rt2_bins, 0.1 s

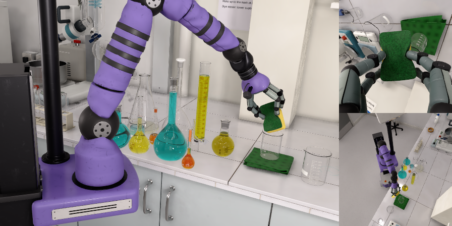R 638 4 222, 58 -12 -80, -51 72 -48, 36, tips 19 -25 147, 18 28 147, -18 42 146, -18 -30 147. Camera -88 -985 601, 32 89 -33, 94 -33 5

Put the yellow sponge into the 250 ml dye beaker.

0 132 132 129 137 122 118 212 128 128 128 128 128 128 128 128 128 128 128 128
